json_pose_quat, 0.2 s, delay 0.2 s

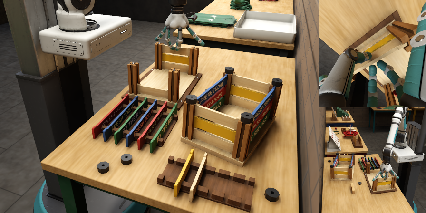R 323 336 142, 1 -1 -100, 1 -100 1, 20, tips 0 -18 146, 113 -36 129, 10 15 147, -10 14 147, -110 -36 131. Base. Camera 722 -842 558, -32 80 -51, 93 38 0
{"arm": {"position": [0.323, 0.336, 0.142], "rotation": [0.006, 1.000, 0.003, 0.004], "gripper": 0.020, "thumb": [0.000, -0.018, 0.146], "index": [0.113, -0.036, 0.129], "middle": [0.010, 0.015, 0.147], "ring": [-0.010, 0.014, 0.147], "little": [-0.110, -0.036, 0.131]}, "base": [0.000, 0.000, 0.000]}

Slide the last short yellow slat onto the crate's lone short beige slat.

{"arm": {"position": [0.323, 0.336, 0.186], "index": [0.113, -0.036, 0.130], "middle": [0.010, 0.014, 0.147], "ring": [-0.010, 0.014, 0.146], "little": [-0.114, -0.037, 0.128]}}
